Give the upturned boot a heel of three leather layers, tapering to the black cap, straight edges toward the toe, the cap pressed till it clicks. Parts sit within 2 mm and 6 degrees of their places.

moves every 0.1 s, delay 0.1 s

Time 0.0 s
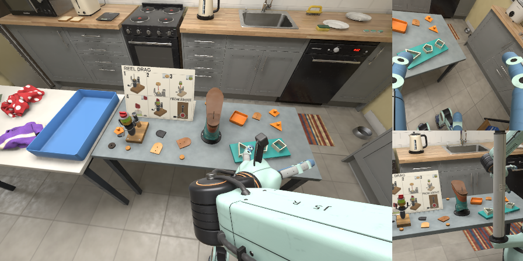C552 R553596298569556546556499417142t500418647i571541647m429541647e561503230

hold
B504500505
B515500517
B529501532
B542502547
B551503558
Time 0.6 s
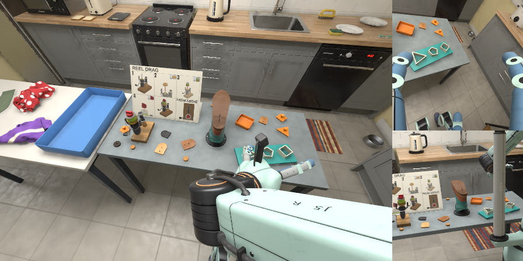C551 R553595298569555546556499417142t500418647i571541647m429541647e562503232

B557503564
B559503566
B557504564
B550503558
B541502547
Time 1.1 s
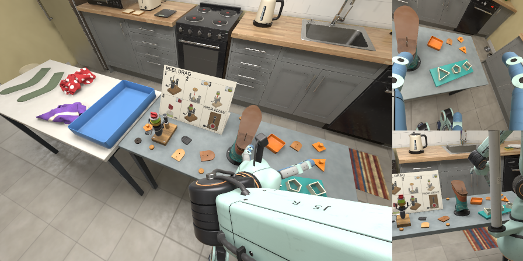C552 R552596298569556546556499417142t500418647i571541647m429541647e560503227

B530502535
B515501518
hold
hold
hold
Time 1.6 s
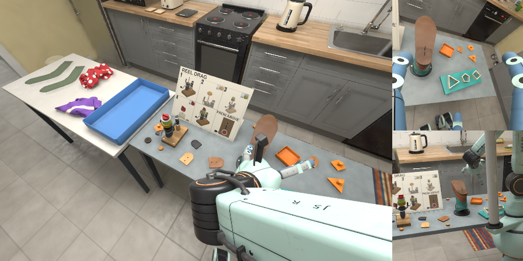C552 R553596298569556546556499417142t500418647i571541647m429541647e561503230

hold
hold
hold
hold
hold
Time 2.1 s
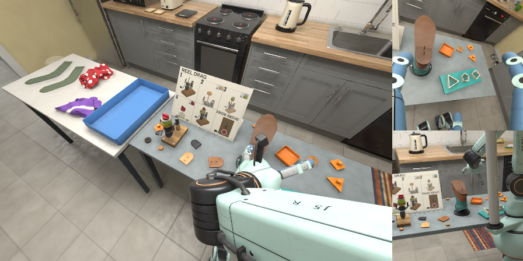C552 R553596298569556546556499417142t500418647i571541647m429541647e561503230

hold
Rt500502499i496498500m505497500
Rt500512503m513492504
Rt500513504i495497500m514492504
Rt500514503i494497500m514492502
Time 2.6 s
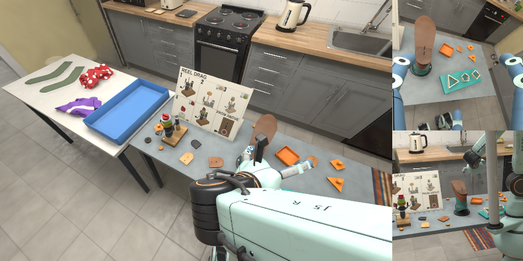C552 R553596298569556546556499417134t500425648i567539647m437536649e561503230

Rt500509501i493496500
Rt500507500i493496500m508496499
Rt500507500i493496500m508496499
Rt500508499i494496499m507496498
Rt500508499m507496498
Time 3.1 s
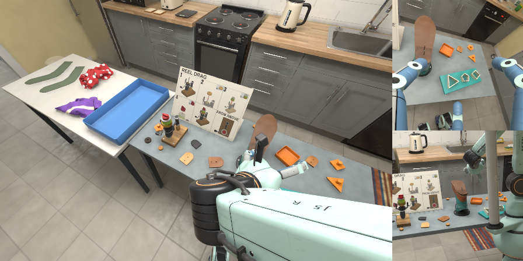C552 R553596298569556546556499417103t500441650i556533647m453527649e561503230

Rt500509498i498499500m507496498
Rt500510497
hold
R500501501
R498503504501501502500
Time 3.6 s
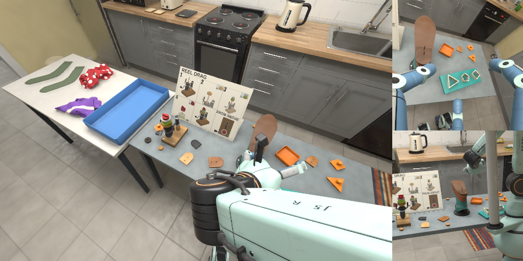C552 R553596298569556546556499417086t500455647i553531647m461523647e561503230

R496506509503503504500
R493511516506506508500
R490516523509509512500
R488518526513513516500
R488518526516516520500
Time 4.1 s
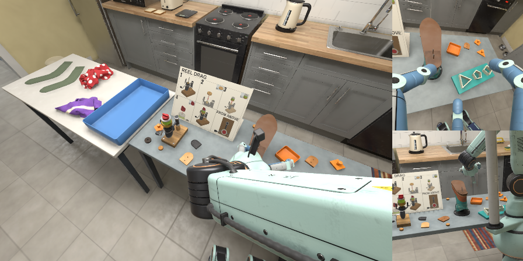C552 R549602306566560545545516412085t500455646i553531647m461523647e555504236

R488518526519520524500
R489518526521523528500
R489519527522527531500
R489518527521530533500
R488518526519531533500
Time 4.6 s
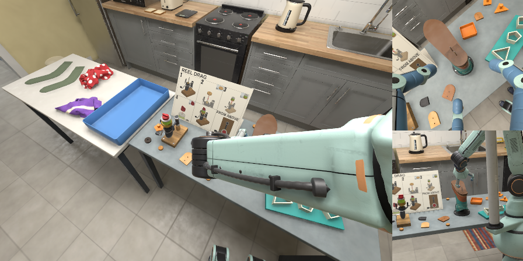C552 R542612321552573543485558420085t500455646i553531647m461523647e549505245

R489519526518533533500
R489520526515534532500
R489520526513535532500
R490520526512537532500
R490521525510538532500
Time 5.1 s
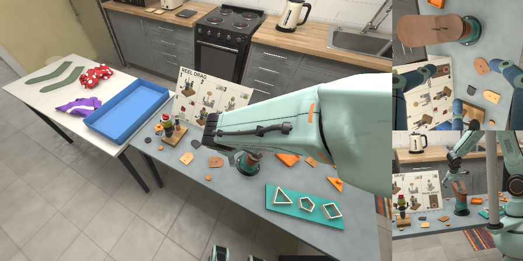C552 R536623334533585541418547467085t500455646i553531647m461523647e546508255

R491524523507538531500
R492526519504538530500
R494529515499538527500
R497532512495537524500
R498534509490533518500
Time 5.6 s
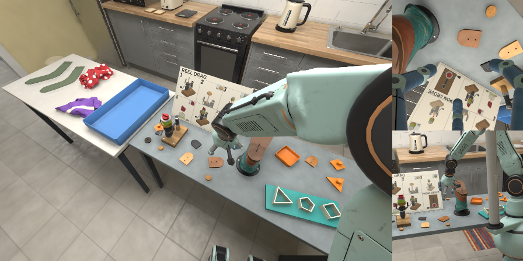C552 R531639347508594532412492547085t500455646i553531647m461523647e545515269

R499534505486527512500
R499535503485523508500
R499534502485518505500
R499534501488512502500
R500532500493506500500
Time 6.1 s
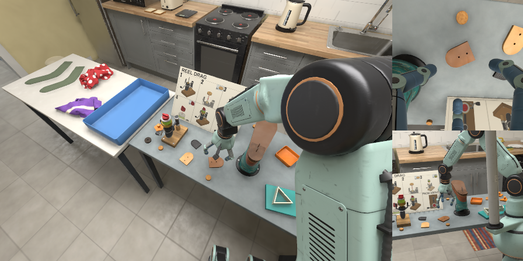C552 R530658348500600505445496583085t500455646i553531647m461523647e544529288

R501524499497503500500
R501515500
R500507500
R499502500500499500500
hold
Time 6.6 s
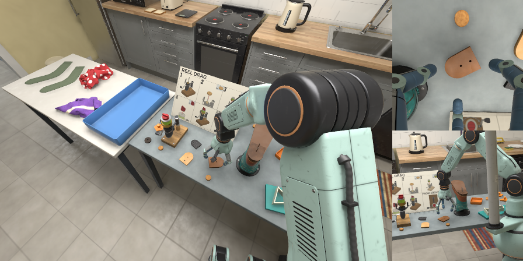C552 R530667348500600500448500586085t500455646i553531647m461523647e543537295

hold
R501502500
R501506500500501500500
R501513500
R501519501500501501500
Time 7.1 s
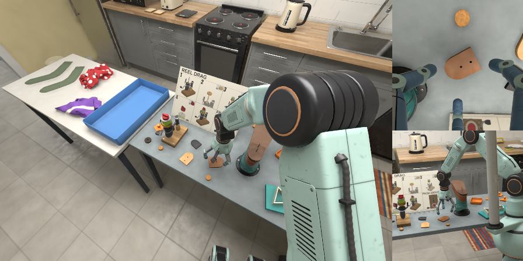C552 R530669348500600500449500586085t500455646i553531647m461523647e543538296

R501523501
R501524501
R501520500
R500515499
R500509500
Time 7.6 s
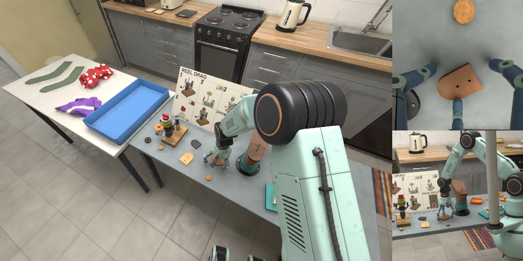C552 R531681349499600500449499586085t500455646i553531647m461522646e542546301

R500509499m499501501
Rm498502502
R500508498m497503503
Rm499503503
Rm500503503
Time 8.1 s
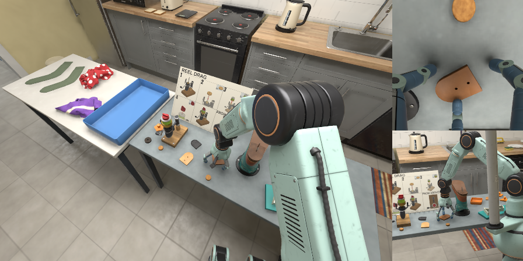C552 R531681350500600503449498586084t500455646i553531647m462522645e542546302

R500507498m501502504
R500503498m502502504
R500498499m501502503
R500490500m499503502
R502482502m498502500
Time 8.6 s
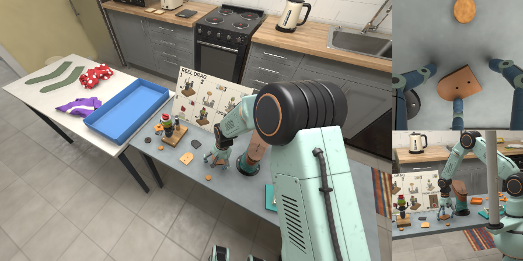C552 R531680349500600502449498586084t500455646i553531647m463523648e542545301

R507482505m498500499
R511489508499499500500m499498498
R512495509
R509499507
hold
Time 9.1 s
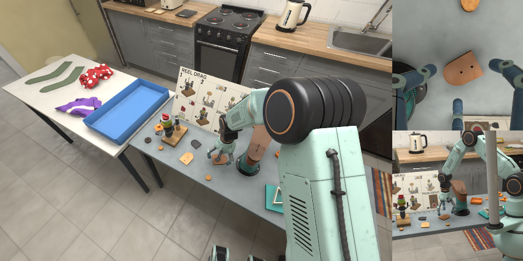C552 R536674352500600500448500586085t500455646i553531647m461523647e545542299

hold
R500500500
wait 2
R500503500
R500507500500499500500
R500512500
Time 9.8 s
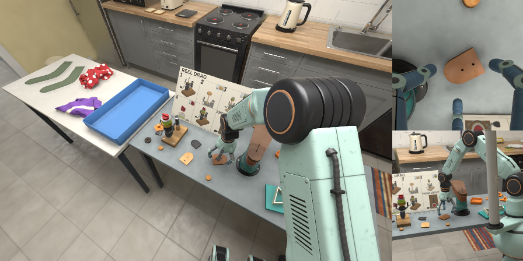C552 R536674353500600500448500586085t500455646i553531647m461523647e546543300

R500516500
R500516500
R500513500
R500509500
R500506500
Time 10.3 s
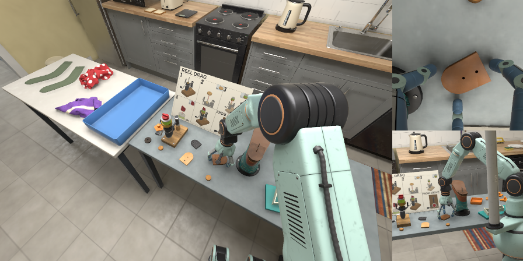C552 R536681353500600500448500585085t500455646i553531647m461523647e545548303

R500503500
hold
hold
R500503499t500512500i490494500m510494500
R500503499500500500500
Rt500512500i490494500m510494500
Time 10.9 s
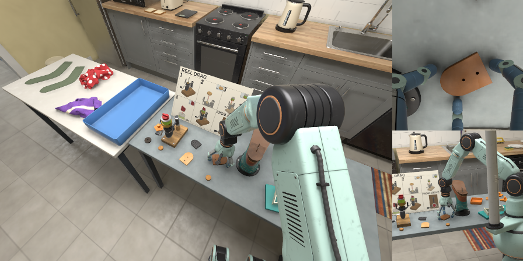C552 R536683353500600501448499585082t500457647i552530647m462522646e545549304

R499504500t500511500i490494500m510494500
Rt500501499i498499500m502499499
Rt500501499
R499504500
R500499500
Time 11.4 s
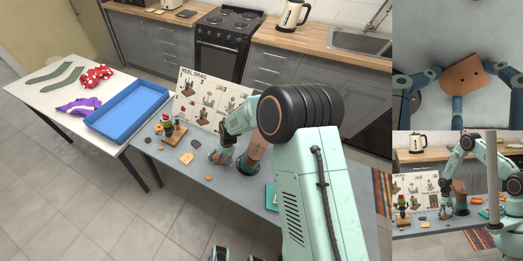C552 R536683353500600501448499585068t500464647i546526646m468517646e545549304

R500493500
R500481500
R500470499501501500500
R501464499504504501500
R502461499507509502500
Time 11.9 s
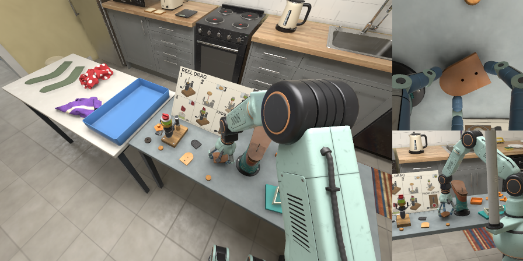C552 R536675353500600501448499586068t500464647i546527647m468518646e546543300

R504461498511516504500
R506462496514523507500
R509463495515531510500
R512464494515536512500
R515465493513539514500
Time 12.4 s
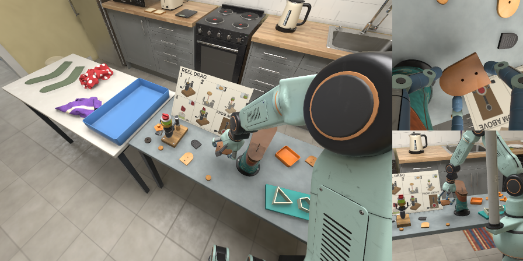C552 R538656352495597522477478595068t500464647i546527647m468518646e550525283

R516465493509540515500
R518466494503540515500
R519467494498540515500
R520468494492540513500
R522468493486541512500
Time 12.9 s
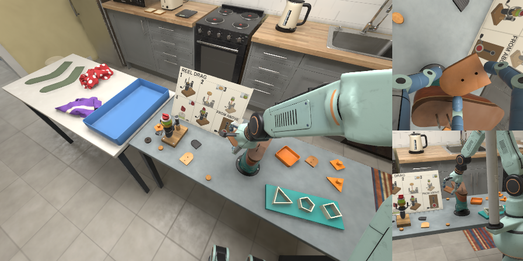C552 R548634348496591541561469573068t500464647i546527647m468518646e554513265

R524470493483540509500
R527473493481537507500
R530480492481530504500
R533486490483524502500
R533493490487516501500
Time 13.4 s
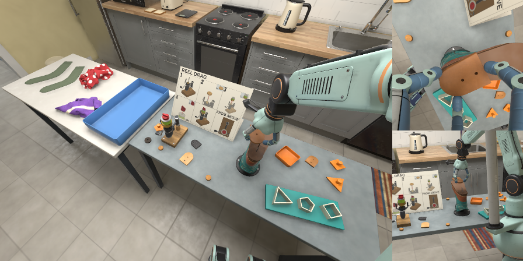C552 R562619343501599513598497519068t500464647i546527647m468518646e557511261

R531497490491509501500
R522500492495504500500
R513500495
R506500497
R502500499
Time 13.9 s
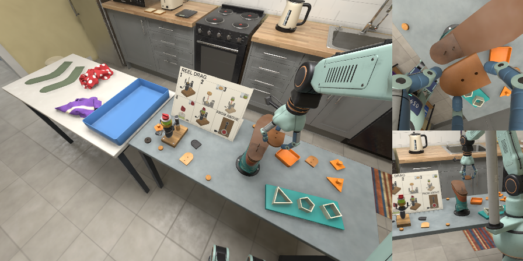C552 R576617338500600499600500502068t500464647i546527647m468518646e561512264

hold
hold
R496503500
R491507500501501500500
R485513501501502500500
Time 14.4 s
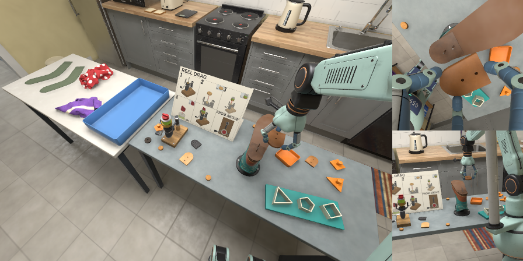C552 R575618337500600499600500502068t500464647i546527647m468518646e561512264

R479518501500502500500
R477521501500502500500
R479522500501502500500
R487517500501502500500
R495512500
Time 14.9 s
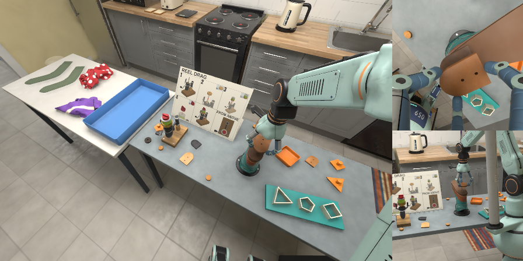C552 R564628338501600500600499498068t500464647i546527647m468518646e558514268

hold
hold
R500500499
hold
hold
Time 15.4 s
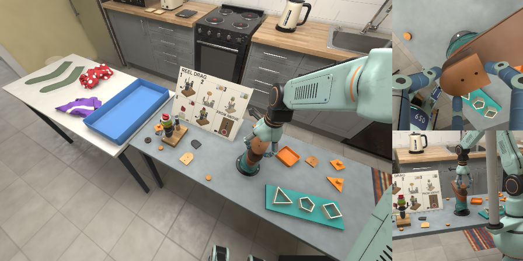C552 R564631338501600500600500498068t500464647i546527647m468518646e558515269

R501501500
R501503500499500501500
R500505500
R500505500
R500505500
R500506500
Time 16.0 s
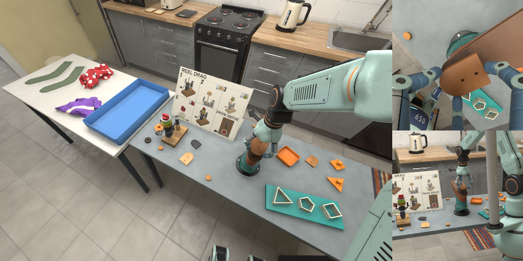C552 R564633338500600500600500498068t500464647i546527647m468518646e558516271

R500508500
R500510500
R500511500
R500511500
R500508500
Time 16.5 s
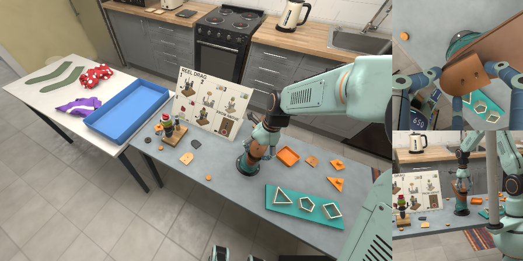C552 R564637338500600500600500498068t500464647i546527647m468518646e559517273

R500504500
hold
hold
Rt500498500i502501500m498501500
hold
Rt500498500
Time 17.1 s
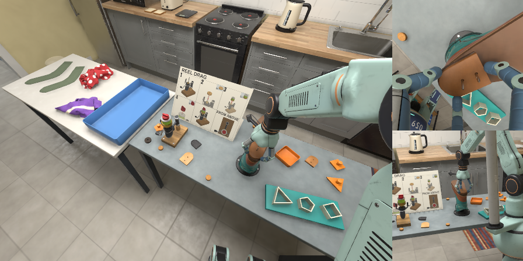C552 R564639338500600500600500498070t500463647i546527646m467518646e559518274

Rt500498500m498501500
Rt500498500
Rt500498500
Rt500498500
Rt500498500
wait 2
R500496500i503502500
R500489500500500500500i504502501
R498478501502499500500i502501500
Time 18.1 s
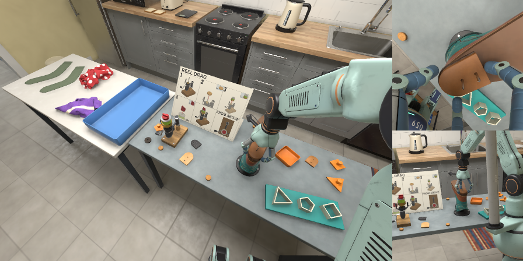C552 R564639338500600500600500498074t500459647i547527646m465520646e559518274

R493471501504497500500m499501500
R482474503510492500500i499499500
R470482506516486499500
R463490507520479498500
R460496507522472497500
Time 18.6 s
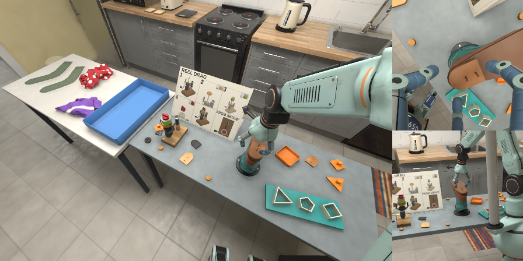C552 R556627340500599515600499510077t500459647i549528647m464520646e556511262

R460500508521466495500
R459503509519461492500
R459506509514459489500
R460508510510457486500
R460510510507457484500
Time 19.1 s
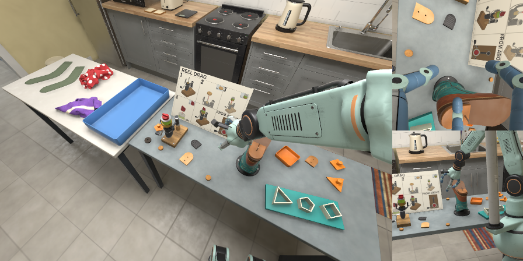C552 R534626346491588546572474565077t500459647i549528647m464520646e552509258

R460511509506458483500
R459513509506457483500
R461514509507458483500
R461517509508457483500
R463519508507457483500
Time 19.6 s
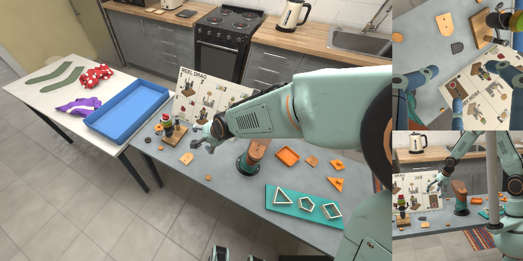C552 R512633351482587545491453588077t500459647i549528647m464520646e545514268

R466523508503458482500
R469527508498459480500
R475532507492462480500
R483536506488467482500
R489540504485472484500
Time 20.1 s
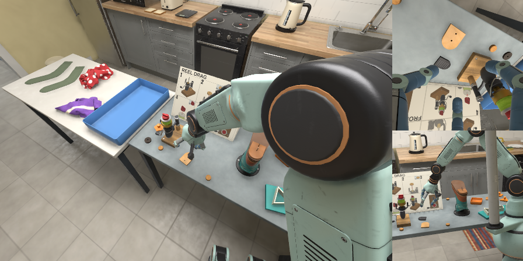C552 R495647356484594529419470550077t500459647i549528647m464520646e533527283

R495541503484479487500
R498539501487486490500
R499536500492492494500
R499527500496496497500
R500515500
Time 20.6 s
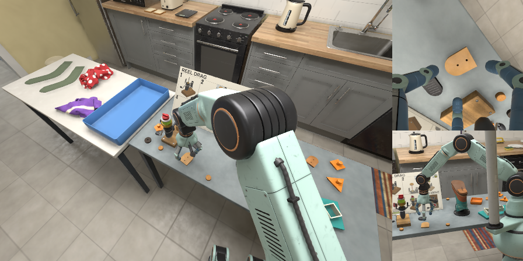C552 R492669356499600501402499521077t500459647i549528647m464520646e523548298

R500506500
R501502500
hold
R500500500
hold
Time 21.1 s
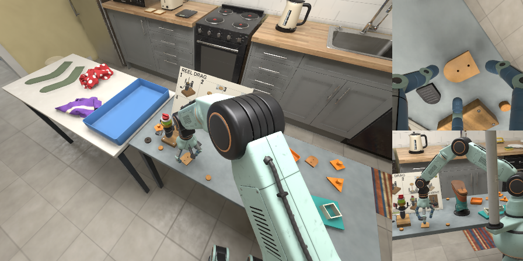C552 R492673356500600500402500520077t500459647i549528647m464520646e522552300

R500503500
R500507500
R501514501500500501500
R501518501
R501517501
R501515500
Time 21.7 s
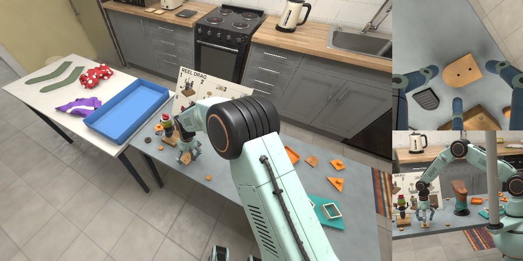C552 R492678357499600500402499520077t500459647i549528647m464520646e522555302

R500510500
R500507500
R500503500
R500503500m500501501
hold
